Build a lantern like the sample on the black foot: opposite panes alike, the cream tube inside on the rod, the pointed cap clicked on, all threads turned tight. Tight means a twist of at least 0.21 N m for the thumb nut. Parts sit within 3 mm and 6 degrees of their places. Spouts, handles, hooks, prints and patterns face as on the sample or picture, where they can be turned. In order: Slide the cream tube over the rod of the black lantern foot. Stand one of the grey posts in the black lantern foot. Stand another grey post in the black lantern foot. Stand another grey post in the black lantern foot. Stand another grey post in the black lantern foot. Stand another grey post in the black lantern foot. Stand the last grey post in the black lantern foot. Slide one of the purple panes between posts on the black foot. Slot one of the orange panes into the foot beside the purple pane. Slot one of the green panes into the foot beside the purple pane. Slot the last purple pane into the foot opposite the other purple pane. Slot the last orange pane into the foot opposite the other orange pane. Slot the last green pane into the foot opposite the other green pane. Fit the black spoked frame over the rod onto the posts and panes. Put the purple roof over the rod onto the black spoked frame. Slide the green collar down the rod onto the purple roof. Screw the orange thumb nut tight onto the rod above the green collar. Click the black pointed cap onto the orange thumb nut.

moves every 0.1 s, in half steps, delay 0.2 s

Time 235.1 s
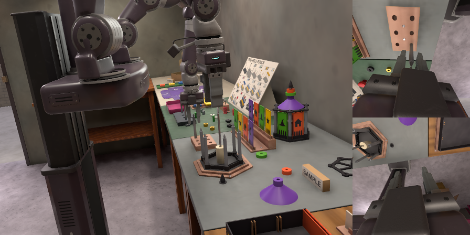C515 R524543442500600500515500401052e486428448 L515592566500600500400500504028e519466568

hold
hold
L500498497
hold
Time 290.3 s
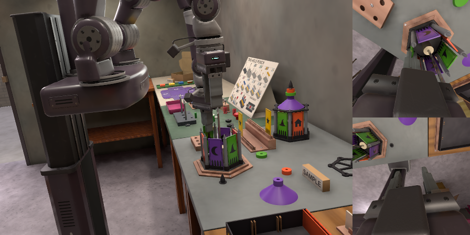C515 R524543442500600500515500401052e486428448 L525586514500600500560500420002e511460521

L498510501
L498510501
L498510501
L498510501
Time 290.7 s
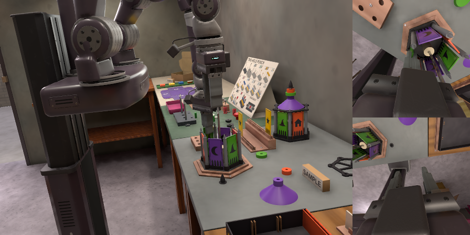C515 R524543442500600500515500401052e486428448 L525588514500600500560500420002e512462520

L497510502
L497508502
hold
hold
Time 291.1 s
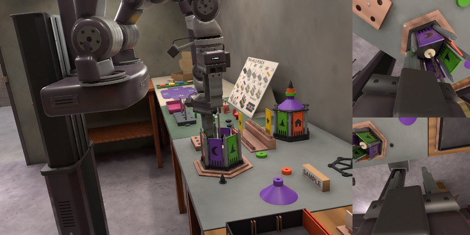C515 R524543442500600500515500401052e486428448 L525590514500600500560500420002e513465520

hold
hold
L498500501502500499525
hold
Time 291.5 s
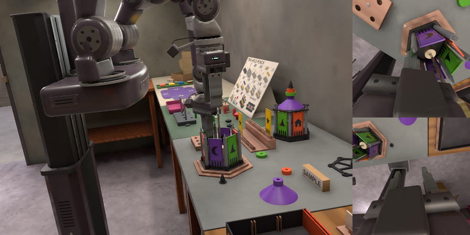C515 R524543442500600500515500401052e486428448 L525590514500600500560499420002e513465520

hold
hold
L497496500
L498476501
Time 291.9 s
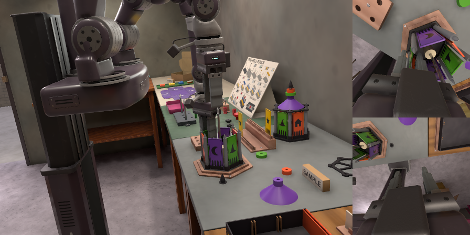C515 R524543442500600500515500401052e486428448 L525591514500600500560500420027e513465520

L498446501
L498420501
L497404500
L498406501
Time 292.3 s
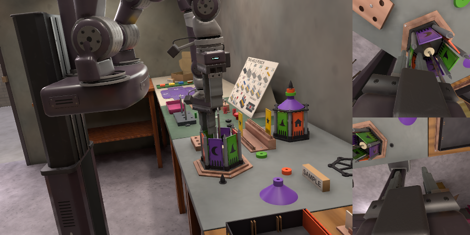C515 R524543442500600500515500401052e486428448 L525583514501600500560500420027e508456521

L498420501
L498452501
L498480501
hold
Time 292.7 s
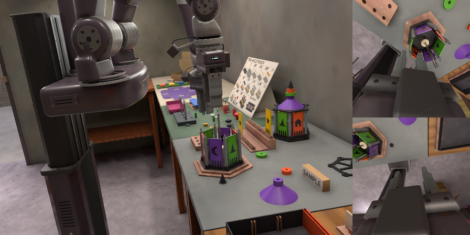C515 R524543442500600500515500401052e486428448 L525565514501600500560499420027e500443525

hold
hold
B502500501
B511498505
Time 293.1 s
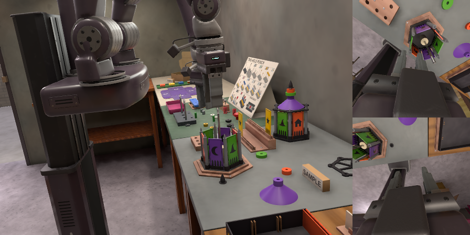C515 R524543442500600500515500401052e486428448 L525564514501600500560500420027e500442525

B525496510
B539494516
B549493520
B555493523
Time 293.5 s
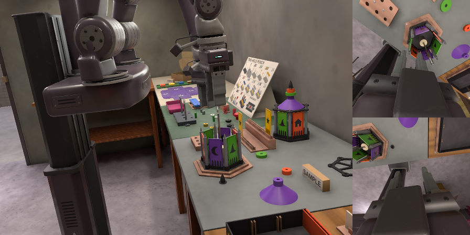C515 R530543443501600500517500401052e497428448 L529563515502600500561499421027e509443526

B555493523
B550493521
B541494518
L490496500499500498500 B527496512
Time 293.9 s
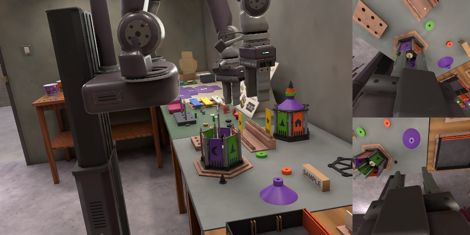C515 R560544446500600500523500403052e523428449 L554564518500600500566500425027e530442528

B513498506
hold
hold
hold
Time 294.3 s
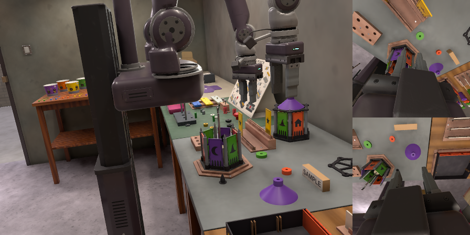C515 R571543449500600500526500404052e531428450 L563564520501600500569499427027e536442529

hold
hold
hold
hold
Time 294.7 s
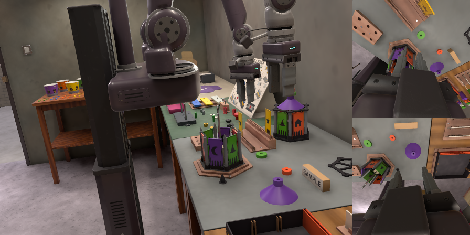C515 R570543449500600500526500404052e532428450 L562564520501600500569499427027e536442529

hold
hold
R521522514500478500468 L491490530
R546546527500454500500 L482480562500502500500
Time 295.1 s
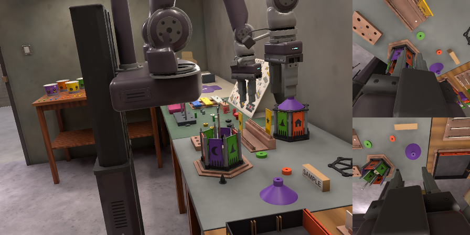C515 R570543449500600500526500404052e531428450 L562564520501600500569499427027e536442529

R563560535500440500500 L475474582500504500500
R569566540500432500500 L473472592
R570572542500428497500 L469470597501502502500
R570572542500428497500 L468468599501504502500
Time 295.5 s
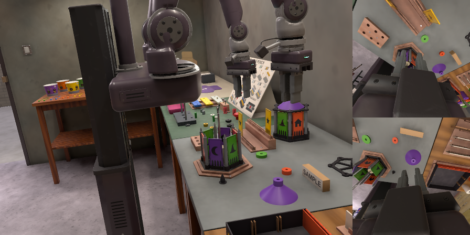C515 R580553454499600500557500418020e547438454 L558560533501600499567499426027e532437539

R569570540500428497500 L468468599
R572572540500426497500 L468468599503504500500
R572572540500426497500 L468468599503504500500
R572572540502428499500 L468468599501504502500
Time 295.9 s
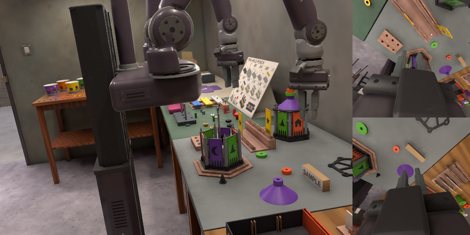C515 R596569463499600499591500458020e562454460 L552553554501600499566498425027e523431552

R572572540502428499500 L470468599
R573572539502428496500 L471470596504504502500
R573572539502428496500 L471472586
R571570539500428497500 L475476572
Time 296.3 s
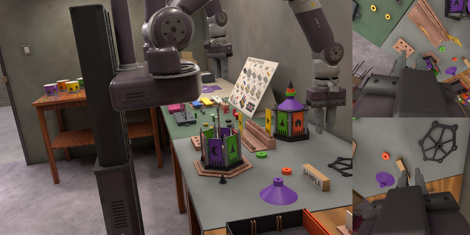C515 R611584471499600499600501510020e572474465 L546547575501600499564498423027e515428560

R565564535500434497500 L485486542501502502500
R553552529502446496500 L493494513
R531532517502468496500
R511510504
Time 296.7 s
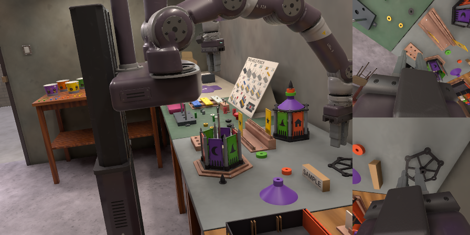C515 R626599479499600499583501556020e577497469 L542543587501600499562499422027e512427564

hold
L497498500
R499498498500500500500
hold
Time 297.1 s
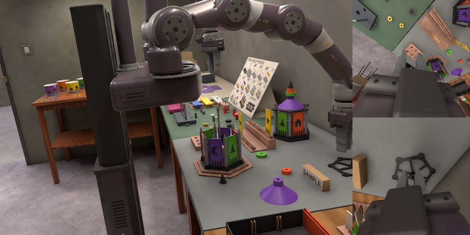C515 R629601481501600499577500563020e577499469 L542543587500600500562500422027e512427564

R499512498
R497536500
R497552500
R498556501
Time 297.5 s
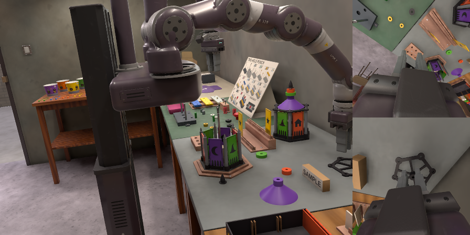C515 R629603481500600499577500563020e577503469 L542543587500600500562500422027e512427564

R497544500
hold
R499502498
hold
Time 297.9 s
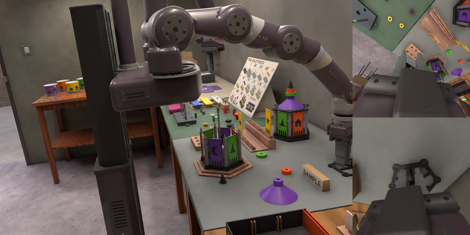C515 R629614481500600499577501563020e575514469 L542543587500600500562500422027e512427564

hold
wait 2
R500496497
hold
hold
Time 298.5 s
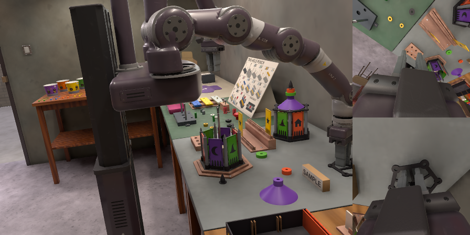C515 R629614481500600499577500563020e575514469 L542543587500600500562500422027e512427564

hold
R497498500500500500480
hold
hold
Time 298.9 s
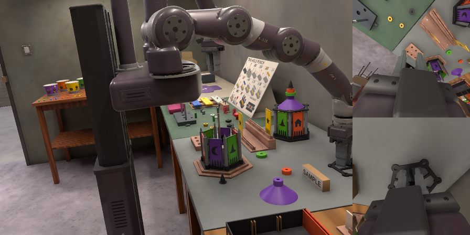C515 R629614481500600499577500563006e575514469 L542543587500600500562500422027e512427564

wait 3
R499474498
R499450498
R499438498
R496442498
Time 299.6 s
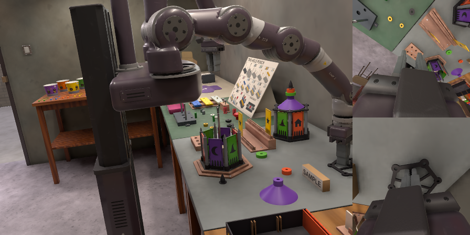C515 R629610481501600499577500563005e576508469 L542543587500600500562500422027e512427564

R496462498
R499484498
hold
hold
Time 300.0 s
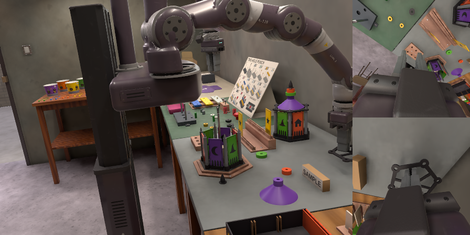C515 R629601481500600499577500563005e577499469 L542543587500600500562500422027e512427564

B499500500
B491500500
B476500500
B460499500
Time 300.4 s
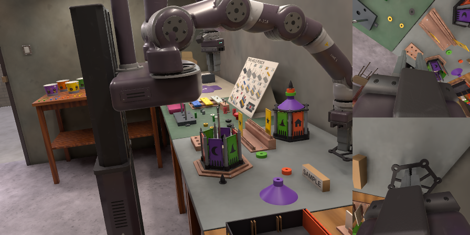C515 R629601481500600499577500563005e575499469 L542543587500600500562500422027e511427563

B451499500
B452499499
B459500499
B474500500
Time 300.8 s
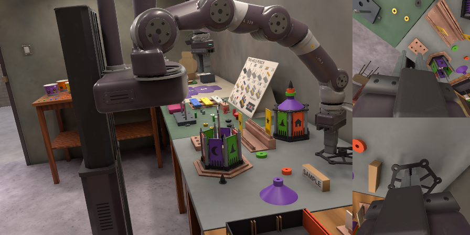C515 R611601478501600499577500563005e557498466 L524543585501600500562500422027e492427560

B490500500
hold
hold
R499498498
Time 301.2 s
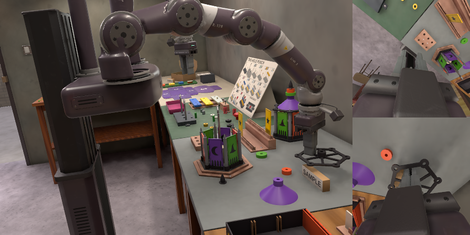C515 R601601477501600499578500563005e550500465 L515543583501600500562500422027e486427560

hold
hold
hold
hold
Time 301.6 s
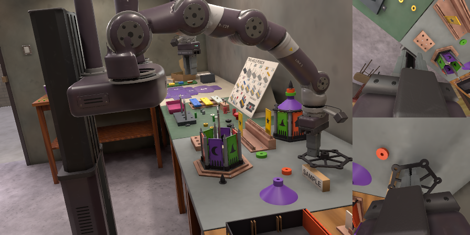C515 R602601477500600499578500563005e550499465 L516543583500600500562500422027e486427560

R477478510
R450454521
R431434528500502500500
R422430533
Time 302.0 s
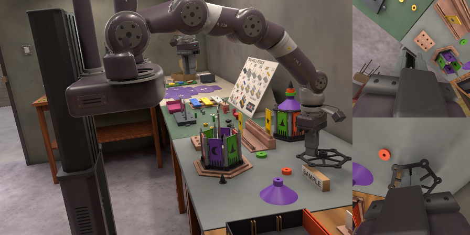C515 R600598478501600499578500563005e549491467 L516543583500600500562500422027e486427560

R420426534
R420428534500502503500 L499498498
R422428533
R420426534
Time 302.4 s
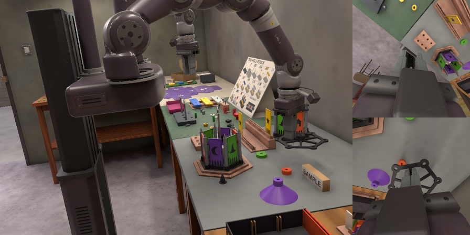C515 R584584485502600499578499562005e541470472 L516543583500600500562500422027e486427560

R420426534501502502500
R419428533
R419430535
R417432537500502503500
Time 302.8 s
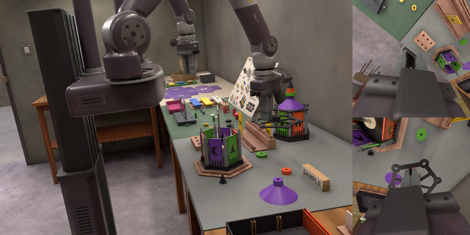C515 R567569493501600500579499561005e528453476 L516543583500600500562500422027e486427560

R413442537
R407456540
R401476542501502502500
R401494542
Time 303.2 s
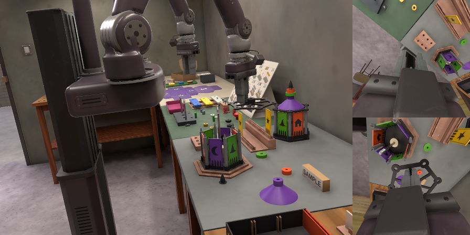C515 R549556501501600500580499560005e514442478 L516543583500600500562500422027e486427560

R419512533
R443522524
R469516512
R490504503500500500500
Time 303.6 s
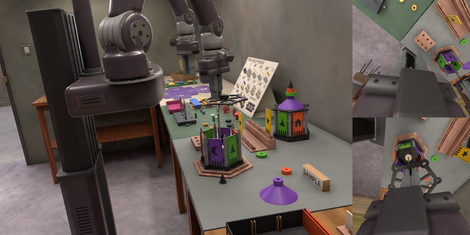C515 R531556509501600500581499559005e506440483 L515543583500600500562500422027e486427560

hold
hold
R498500497
R498502497
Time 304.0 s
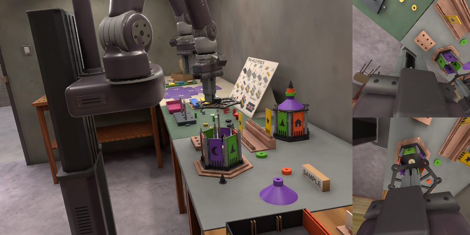C515 R529558510501600500581500559005e505441484 L516543583500600500562500422027e486427560

R498504497
R498508497
R498510497
R499510498
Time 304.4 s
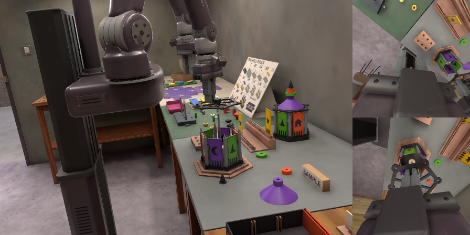C515 R529559510501600500581500559005e506441485 L516543583500600500562500422027e486427560

R499508498
R499504498
hold
hold
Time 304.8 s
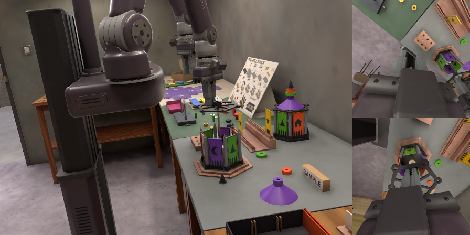C515 R529561510501600500581500559005e507443486 L516543583500600500562500422027e486427560

hold
R498518497
R498538497
R499554498
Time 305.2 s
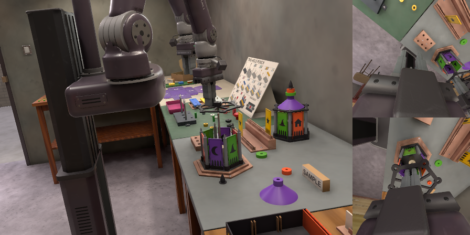C515 R529561510501600500581500559005e507444486 L516543583500600500562500422027e486427560

R499560498
R498556497
R498544497
R498524497
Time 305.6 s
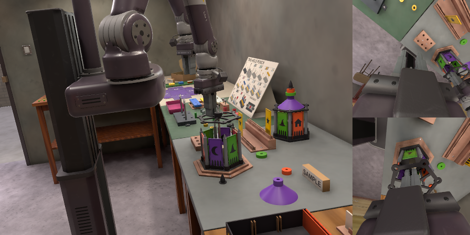C515 R529574510500600499581500559005e512453492 L516543583500600500562500422027e486427560

R498508497
hold
hold
hold
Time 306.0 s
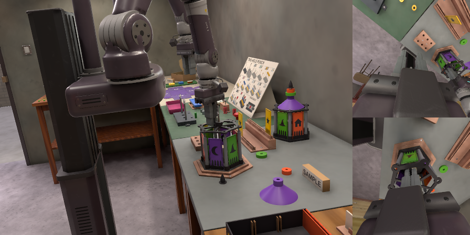C515 R528578510501600500581500559005e512456493 L516543583500600500562500422027e486427560

R499502498
R499508498
R499510498
R499510498
R499510498
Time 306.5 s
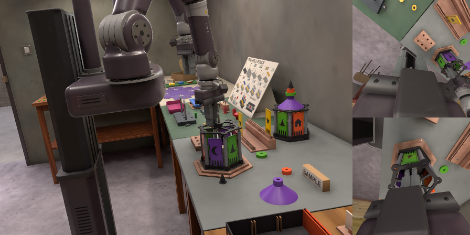C515 R528580510500600500581500559005e513457493 L516543583500600500562500422027e486427560

R499510496
R499510496
hold
hold
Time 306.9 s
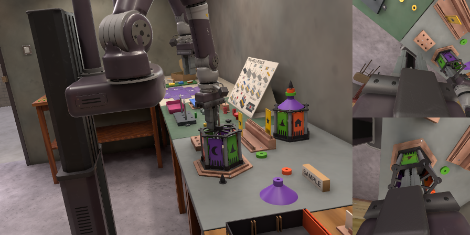C515 R529583510501600500581500559005e514459494 L516543583500600500562500422027e486427560

hold
hold
R498500497501500502513
hold
R499500498500500500500
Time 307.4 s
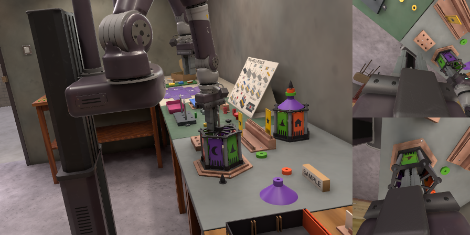C515 R529583510500600500581500559005e514459494 L516543583500600500562500422027e486427560

hold
R499494498
R499470496
R503448488500500500528
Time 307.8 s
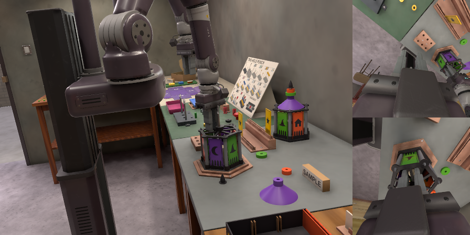C515 R529583510500600500580500559018e514459494 L516543583500600500562500422027e486427560

R522460457500504500500
R541484425500508500500
R550498408500510500500
R554504403500510500500
